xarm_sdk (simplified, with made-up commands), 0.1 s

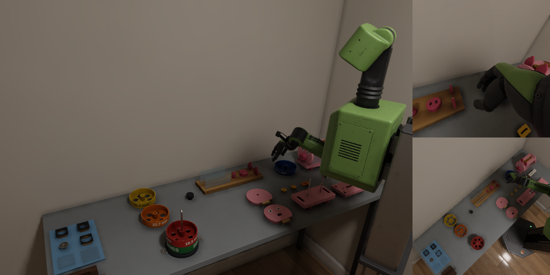R 479 -348 132, 38 17 -91, 41 -91 0, 28, tips 15 25 124, 24 69 125, 7 68 125, -10 40 66. Base. Camera -153 978 904, 57 -70 -43, -77 -64 2
arm.set_servo_cartesian([479.4, -347.8, 131.9, 179.9, -24.5, 24.1])
arm.set_gripper_position(250)
arm.move_thumb(15.3, 25.3, 124.0)
arm.move_index(24.3, 68.6, 125.1)
arm.move_middle(6.5, 68.4, 125.0)
arm.move_ring(-9.9, 40.4, 65.7)
base.move(0.0, 0.0, 0.0)

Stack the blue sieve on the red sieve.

arm.set_servo_cartesian([478.0, -359.8, 129.7, 179.4, -24.5, 22.9])
arm.move_thumb(15.4, 25.1, 124.0)
arm.move_index(24.3, 68.7, 125.1)
arm.move_middle(6.5, 68.3, 125.0)
arm.move_ring(-9.9, 40.1, 65.4)
